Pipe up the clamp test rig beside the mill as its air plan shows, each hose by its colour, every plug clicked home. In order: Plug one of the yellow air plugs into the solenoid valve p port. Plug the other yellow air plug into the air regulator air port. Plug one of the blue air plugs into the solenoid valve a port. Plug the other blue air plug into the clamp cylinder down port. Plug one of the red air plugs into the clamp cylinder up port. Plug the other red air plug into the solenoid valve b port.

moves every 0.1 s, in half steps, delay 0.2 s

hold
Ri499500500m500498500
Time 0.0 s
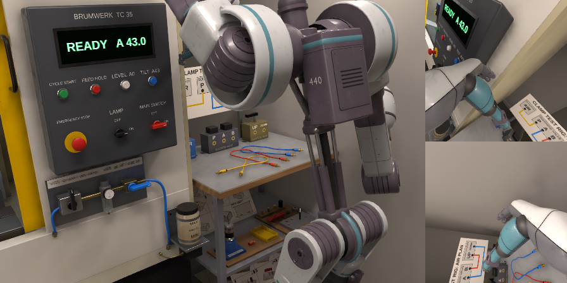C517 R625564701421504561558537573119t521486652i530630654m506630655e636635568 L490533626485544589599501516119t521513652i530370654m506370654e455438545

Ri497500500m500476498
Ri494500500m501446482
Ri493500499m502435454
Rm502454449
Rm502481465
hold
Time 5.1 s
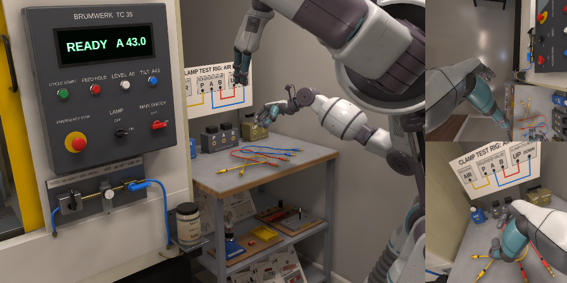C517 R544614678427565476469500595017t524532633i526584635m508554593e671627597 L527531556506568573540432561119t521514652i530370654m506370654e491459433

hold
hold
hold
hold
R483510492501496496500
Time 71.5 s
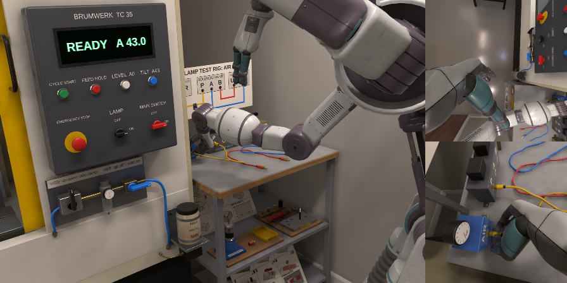C517 R469650702431569524571556543000t524543632i528570636m509556579e578613610 L527531556506568573540431561119t521514652i530370654m506370654e491459433

R498500500t499500500i497500500e503498508
R496500501t499500499i493502500
R500502498498500498500t500498500i498501500
R503502490492508497500i499502500
R506500481487516494500t500497500i499503500
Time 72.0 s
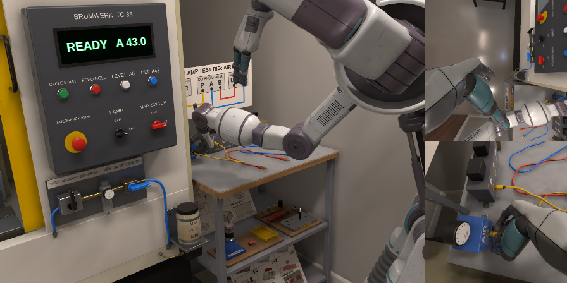C517 R470650702431569524571556543000t524542633i528570636m509556579e579613610 L527531556506568573540432561119t521514652i530370654m506370654e491459434

R509502475483522492500t500495500i499504500
R509500475483522490500t500497500i499503499
R506500483487514494500t501500500i500503499m500499502
Rt500502500m500499508
Ri500501500m500498512
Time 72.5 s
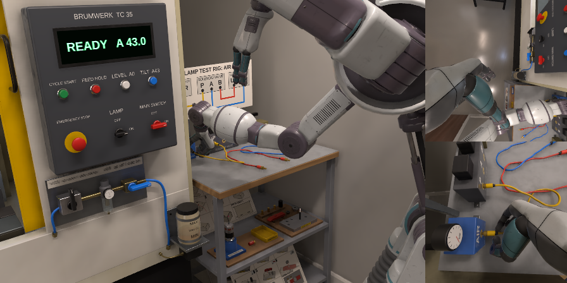C517 R472650698438574524578557526008t524537633i527575636m509556579e573610609 L527531556506568573540432561119t521514652i530370654m506370654e491459433

Rm499500514
Rt500501501m499502512
Rm499503508
Rm500502505
Rm500501504
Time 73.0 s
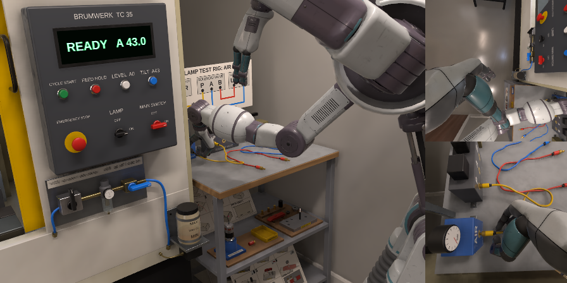C517 R472650697439576524579556523006t524539633i527577635m508554595e572610608 L527531556506568573540432561119t521514652i530370654m506370654e491459433

Rt500501500i500498500m500500498
Rt500505500i500495500m500499495
R498500502m500499494
Rt500504500i501495500
R498500502t500503500i501495500
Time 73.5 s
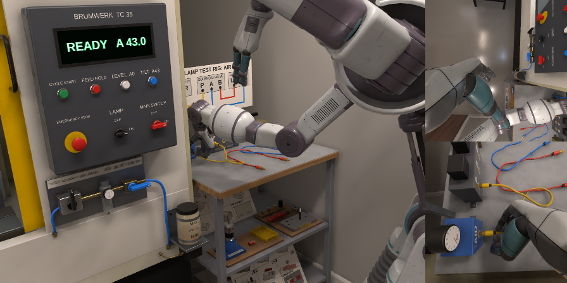C517 R472650697439576524579556523004t524541633i527575635m508555596e572610608 L527531556506568573540432561119t521514652i530370654m506370654e491459433

Rt500503500i501495500
Rt500504500i500495500
Rt500499499i500497499
R498502502t501507496i501492496m500500498
R493502507t502516492i503485491m500500496
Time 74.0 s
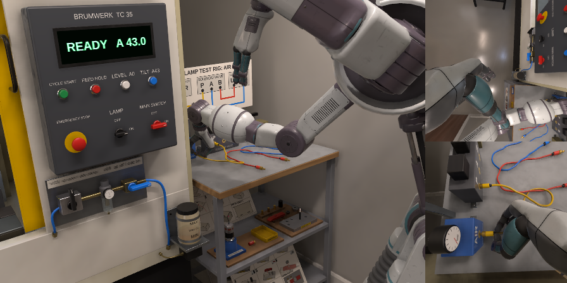C517 R472650697439576524579556523000t524546634i527570636m508554593e572609609 L527531556506568573540432561119t521514652i530370654m506370654e491459433

R490500513t503522488i504480487
R488500518m500500496
R485500522m501500496
R483500524i503481489m501500496
R483500526t506518489m500500496
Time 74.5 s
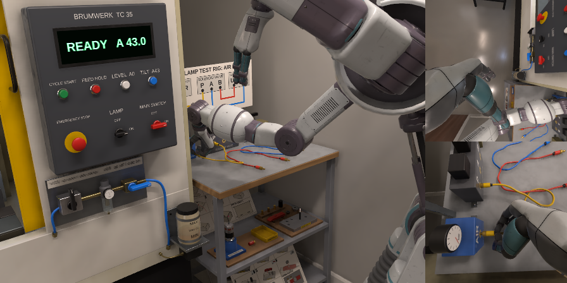C517 R471651697439576524579556523000t522548633i528568635m508554588e571608609 L527531555506568573540431561119t521514652i530370654m506370654e491459433

R485500522m500500496
R486500518
Rt509517491m500500497
hold
Rm500501498
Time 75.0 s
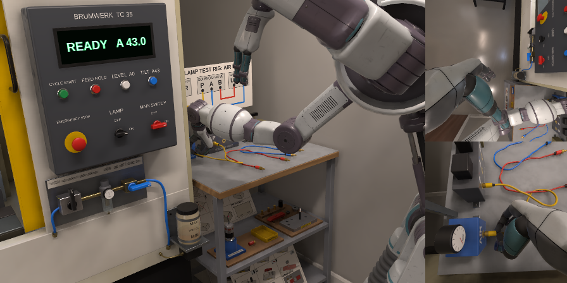C517 R470650699439576524580556523000t518550631i528569635m509555582e569607610 L527531555506568573540431561119t521514652i530370654m506370654e491459433

hold
hold
hold
hold
hold
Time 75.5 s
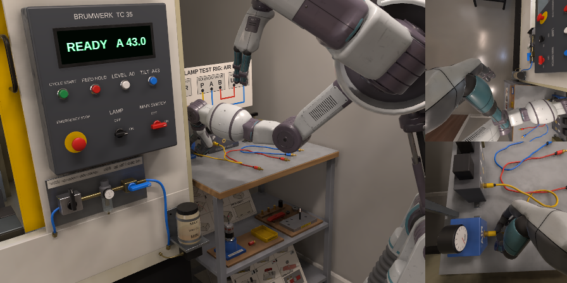C517 R470650700439576524579556523000t518550631i528569635m509556579e569606610 L527531555506568573540431561119t521514652i530370654m506370654e491459433

hold
hold
hold
R498502502
R505500493
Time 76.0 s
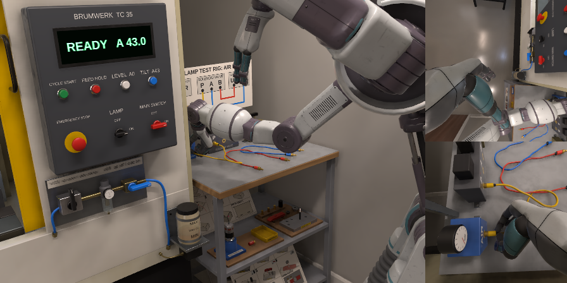C517 R470650700439576524579556523000t518550631i528569635m509556579e569606610 L527531555506568573540431561119t521514652i530370654m506370654e491459433

R505502491
hold
hold
hold
Ri503481487m500500499
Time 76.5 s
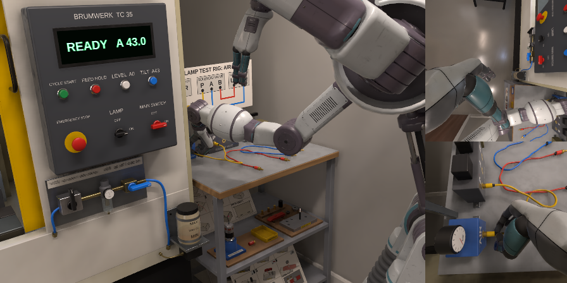C517 R471650699439576524579556523000t518550632i528568636m509556579e570608610 L526532556506568573540432561119t521514652i530370654m506370654e491459434

Rt508518490
hold
Ri503481488
R500498498t507510494i501488492m500500503
Rt504495501i499504497m500500507
R500498498t505486503i499515500m500499513
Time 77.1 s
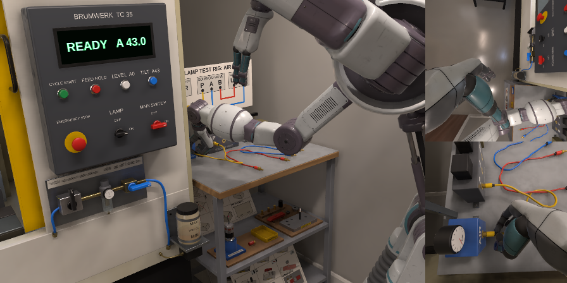C517 R471650699439576524579556523000t518549632i528567636m509556579e570608610 L527532556506568573540432561119t521514652i530370654m506370654e491459433

R502496498t504484503i498517500m500499511
R501488496502496500500t503488502m499500509
R505478493500488500500t501496499i499504500m499501505
R514468484500478500500i500500501m500501503
R521460475500472500500
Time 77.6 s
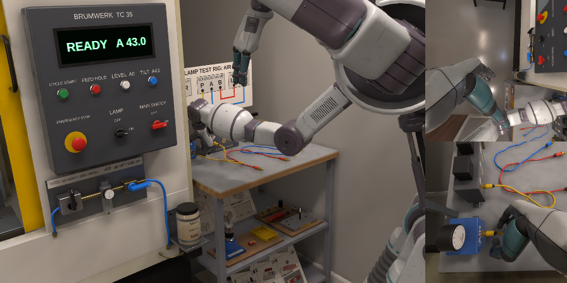C517 R471649698439576523579556525016t524533634i526584635m508554594e571608609 L527531556506568573540431561119t521514652i530370654m506370654e491459433

R521468475500470500500i500499500m500500498
R514482484500474500500e536514510
R507496493498484500500
hold
hold
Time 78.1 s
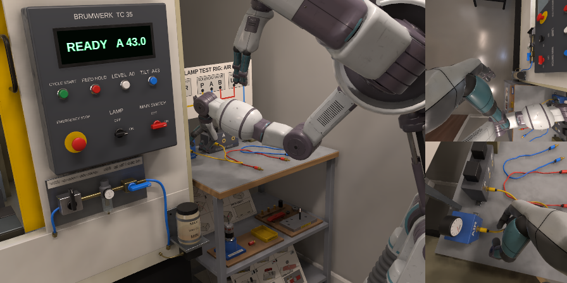C517 R475642693436576509572556542015t524533633i526583635m508555593e579613610 L527531556506568573540431561119t521514652i530370654m506370654e491459433

R500500500
hold
hold
L504500501500500498500
L506502501501500496500
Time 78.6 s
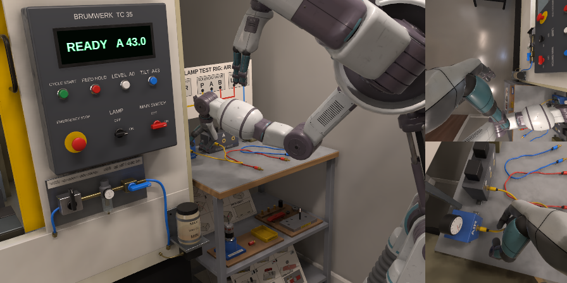C517 R475642692435576508571556542015t524533633i526583635m508555593e580613611 L527531556506568573540432561119t521514652i530370654m506370654e491459433

L508504503501500494500
L510506503501500492500
L515506504503500490500
L517508506502500488500
L521508505504500485500
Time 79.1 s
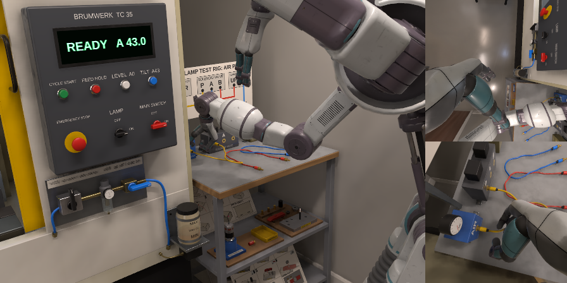C517 R475642693435576508571556542015t524533633i526583635m508555593e580613611 L529532556509567573536429561119t521514652i530370654m506370654e490461434

L523508507504500483500
L527508507504500481500e482530498
L529506508503500479500e480534505
L529506508505500477500
L532506510505500473500
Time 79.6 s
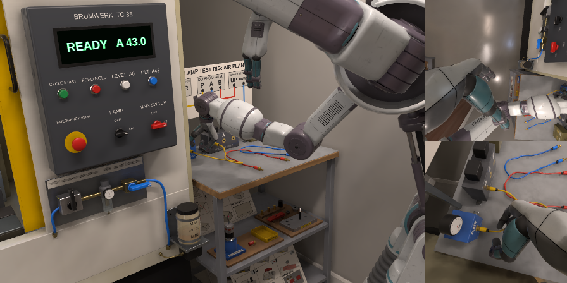C517 R475641693435576508571556542015t524533633i526583635m508555593e580613611 L535534558518563575526423558119t521514652i530370654m506370654e487466434

L536500510507500473500
L538500509506498471500
L538500509506498469500e477552497
L538496509506498467500e475558495
L538492509508498465500e479558497
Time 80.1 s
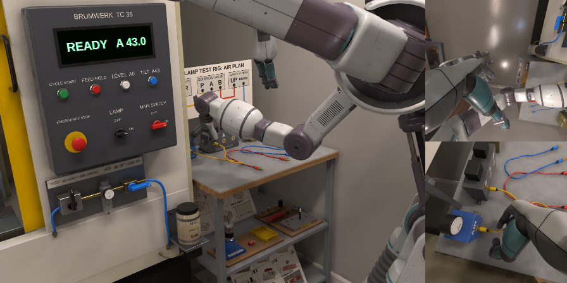C517 R475642693435576508571556542015t524533633i526583635m508555593e580613611 L545534561530554579506417555119t521514652i530370654m506370654e483474434

L538490509507496463500e479560493
L536484511507496461500e481560494
L534480510507494461500e483562494
L532478510507494459500
L528474511507492457500
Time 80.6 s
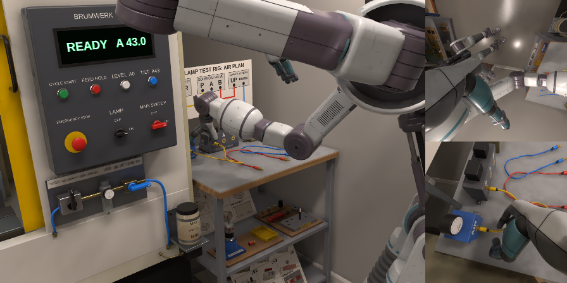C517 R475641693435576508571556542015t524533633i526583635m508555593e580613611 L555531564542538583477416550119t521514652i530370654m506370654e478488434

L524470511506492455500
L517466510506492455500
L513464510506490453500e489584489
L505462509506488451500
L499462510504488451500
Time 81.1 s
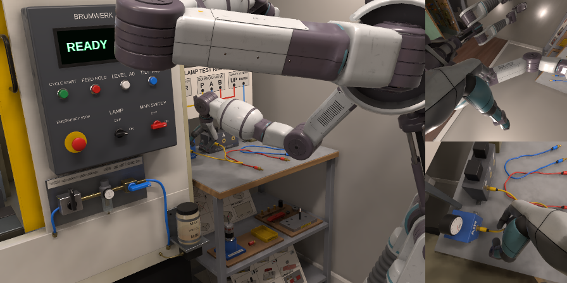C517 R475642693435576508571556542015t524533633i526583635m508555593e580613611 L562522567545517588443430543119t521514652i530370654m506370654e474503432

L491460509503488449500
L485458510503486449500
L475460509503486447500
L467462508503484447500
L459466507501484447500
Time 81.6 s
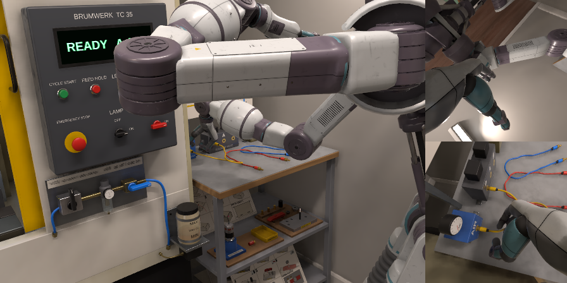C517 R475642693435576507571556542015t524533633i526583635m508555593e580613611 L560511569537497593414461533119t521514652i530370654m506370654e473522429

L452468504499484448500
L444474505499482446500
L436480504499482446500
L430488503497482446500
L425494500495480446500
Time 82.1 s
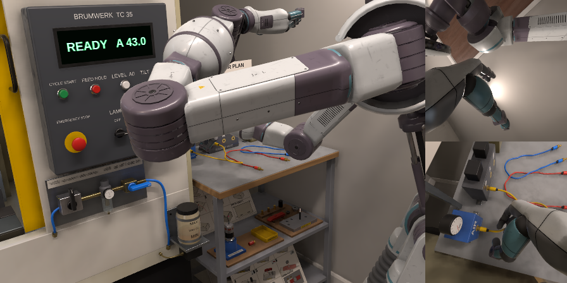C517 R475642693435576507571556542015t524533633i526583635m508555593e580613611 L548502571518486597402505519119t521514652i530370654m506370654e476541424

L421502498495480446500
L417510495495480446500
L412520493493480446500
L412528491491480447500
L412536489491482449500
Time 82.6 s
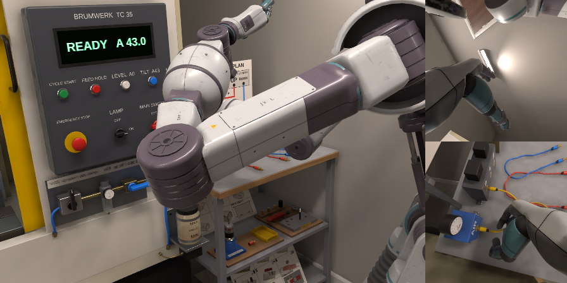C517 R475642693435576507571556542015t524533633i526583635m508555593e580613611 L527501571495489599414551501119t521514652i530370654m506370654e483560417

L414546487489482449500
L415554485489482449500
L419562480487480449500
L421570478487482449500
L426574475485482449500
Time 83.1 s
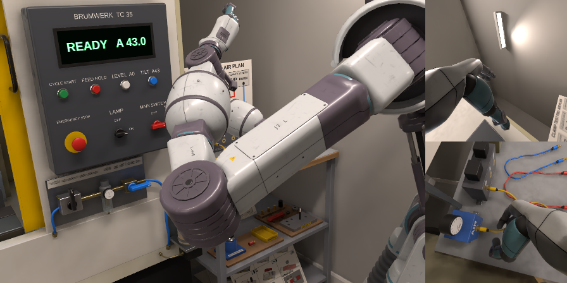C517 R475642693435576507571556542015t524533633i526583635m508555593e580613611 L504512568479506598446583484119t521514652i530370654m506370654e493575408

L432580473486482451500e552548467
L438586470486484453500e554548469
L445592467486486453500e554544469
L451592464484486454500e552536467
L459592463484486456500
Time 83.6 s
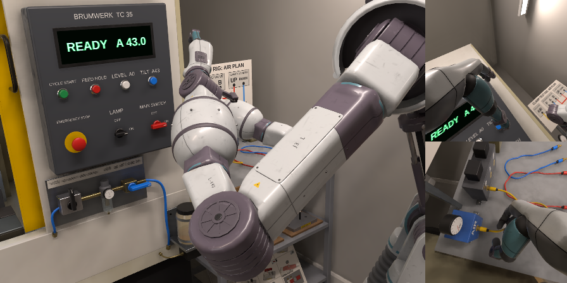C517 R475642693435576507571556542015t524533633i526583635m508555593e580613611 L486533561473529592489594467119t521514652i530370654m506370654e505586399

L467592462484486456500
L473594459484488458500e550526467
L478592458485488460500e548522470
L484592458483490460500e546518470
L490588457483490462500e545514472
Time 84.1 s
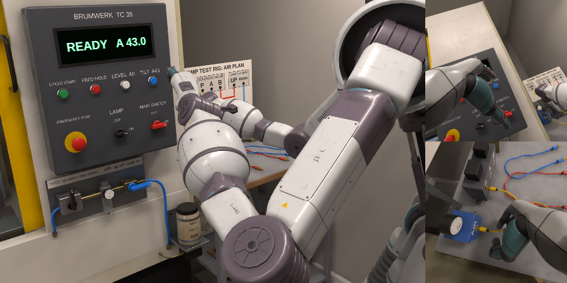C517 R475642693435576507571556542015t524533633i526583635m508555593e580613611 L477557551480550584529585456119t521514652i530370654m506370654e518593390

L496586456485492464500e545512472
L503582457485492466500e543508472
L507578457485492466500e539506473
L509572459486494468500e537504475
L513572458486494468500e535502475
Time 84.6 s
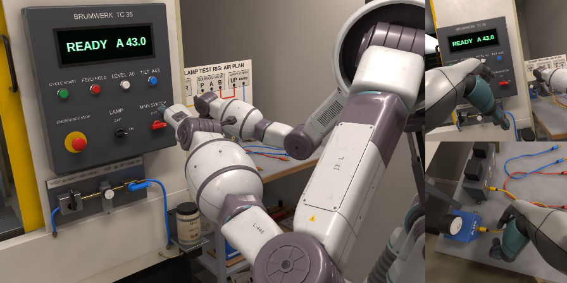C517 R475642693435576507571556542015t524533633i526583635m508555593e580613611 L476580539494565576558564450119t521514652i530370654m506370654e530596382

L515562460488494469500e533500478
L517562461488496471500e533498478
L519556463488496473500e530498480
L519550463489496475500e528496480
L520548465489498477500e526498481
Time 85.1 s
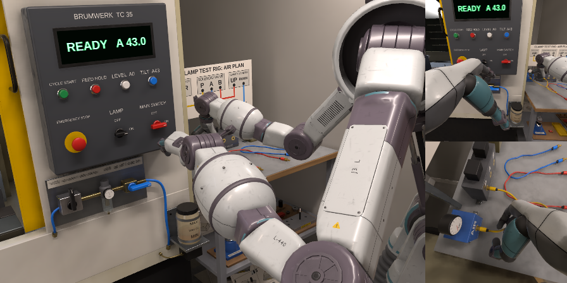C517 R475642692435576507571556542015t524533633i526583635m508555593e580613611 L481598529510572569575540447119t521514652i530370654m506370654e540596376

L520542467491498479500e522496483
L520538469491498479500e520494483
L520536471491498481500e518494486
L519528475492498483500e517494488
L519528477492498485500e515496490
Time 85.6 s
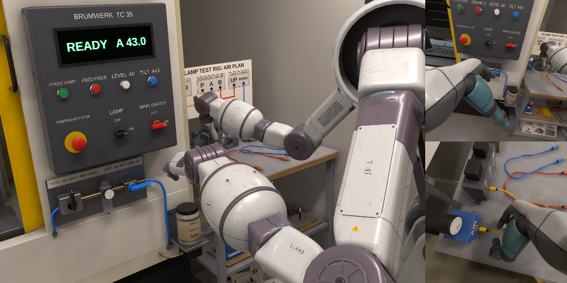C517 R475642692435576507571556542015t524533633i526583635m508555593e580613611 L486609520523574563582520447119t521514652i530370654m506370654e547596371

L516522480494500487500e513496490
L514522482494500489500e511496491
L512516486497500490500e509496493
L511514489497500490500e507496495
L509510491497500492500e505498495
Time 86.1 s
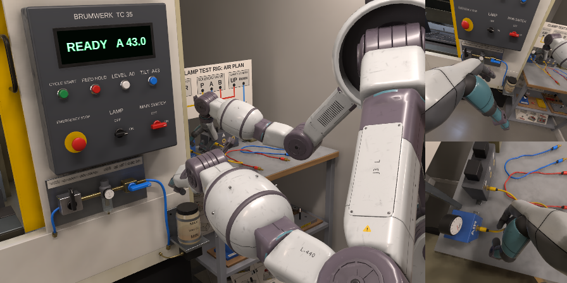C517 R475641693435576507571556542015t524533633i526583635m508555593e580613611 L491615515531574560584507447119t521514652i530370654m506370654e551594368

L505506493
L503506496498500498500
hold
hold
hold
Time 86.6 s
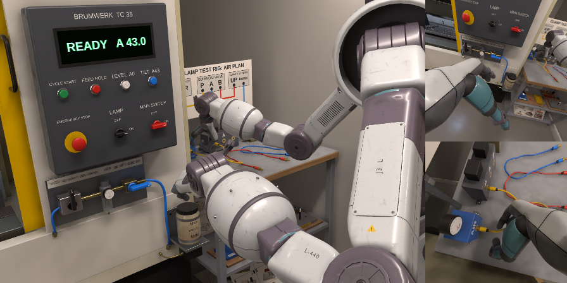C517 R475642693435576508571556542015t524533633i526583635m508555593e580613611 L493617513535573558585502447119t521514652i530370654m506370654e552594367

hold
Li498500500m500512500
Li495500500m500541491
Li493500499m501565465
Li494500499m502556445
Lm499530457
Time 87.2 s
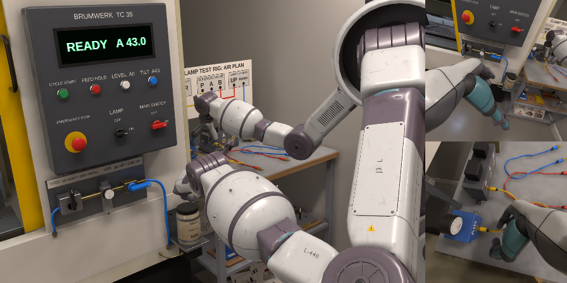C517 R475642693435576508571556542015t524533633i526583635m508555593e580613611 L493617513535574558585502447107t521514652i526371653m507401649e552594367

Li497498499m501510475
Li499499500m501502490
hold
hold
hold
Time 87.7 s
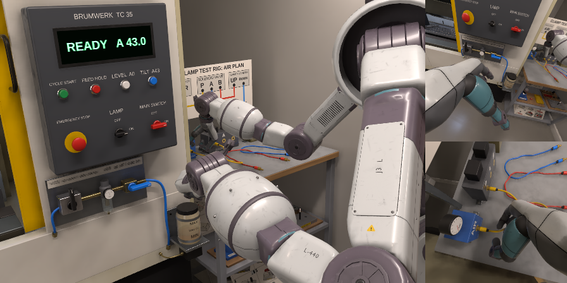C517 R475642693435576508571556542015t524533633i526583635m508555593e580613611 L493617513535574558585502447086t521514652i522370652m508445594e552594367

R501496496502490502500 L502500498500498498500t500498501i500503501
R504490487502480502500 Lt500495501i500506502
R514488466504470501500 L502500498499496496500t500491501i500509502
R521486443504464503500 L500502498499496494500t500489501i500510501
R528490418502462504500 L499504496501496494500t500489501i500510500
R532490403502464504500e572544477 L499502492501496496500i500509499
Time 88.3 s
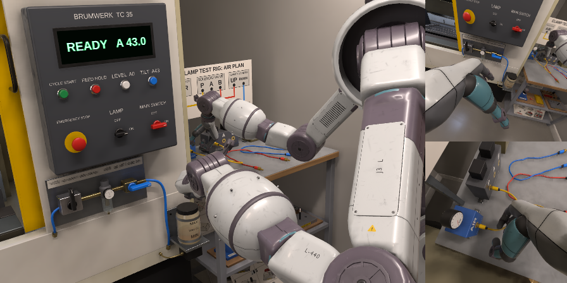C517 R476640689434575501565556552015t524533633i526583635m508555593e584615611 L493617512535573559585501448078t522510653i522376655m508445593e553594367

R533494395502468504500e573542472 L501504490499496496500i500509500
R535496395501470504500 L501504492499496496500t500498498i500510499
R535496395501472504500 L499504492499496494500t500495499i500510493
R535498395500474502500 L499506490499496494500t500492499i501510487
R533500395500476502500 L498506488499496496500t500492498i502509484
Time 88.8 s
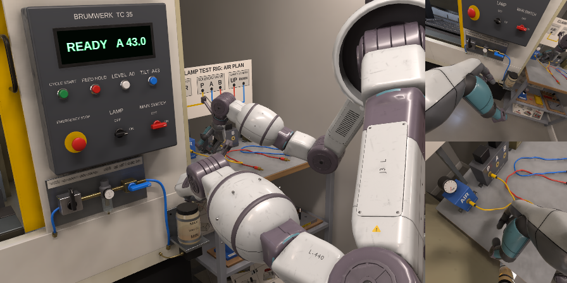C517 R484637664434574484545555570015t524533633i526583635m508555593e602626604 L493618511536571560587497451058t522498654i522393654m508445593e554594366

R533498395498476502500e556524467 L498506486499496496500t500491492i502509488
R534500393498476502500e556522468 L500506486499494496500t502489485i502509494
R534498393498478502500e554520469 L500506486499494494500t502489482i501503498
R534502393498478502500e552520465 L500508486499496494500t501491488i500503500
R533500395499478504500e550516465 L498506486499496496500t500491495i500504500
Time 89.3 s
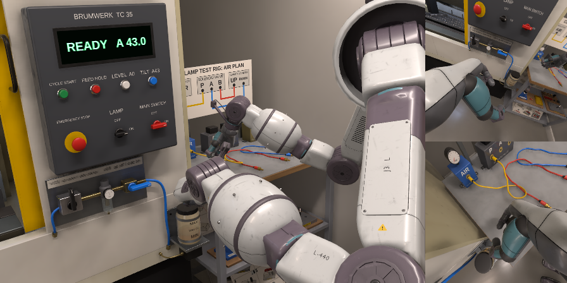C517 R493637637438573472528555579015t524533633i526583635m508555593e616633595 L492619508537570561589493455034t523482645i525411636m508445593e556592364

R533500395498478502500e550514465 L498508486501496496500t500499501i500502499
R533500393500480502500e548512466 L500508486501496496500t500495500i501508497m501501497
R533500395500480502500e546510468 L498506484499496496500t500503499i500501500m500501500
R533502393498480502500e546510468 L500508486499496494500t500499499
R533500395498478502500 L500508486499496494500t500497499m500500501
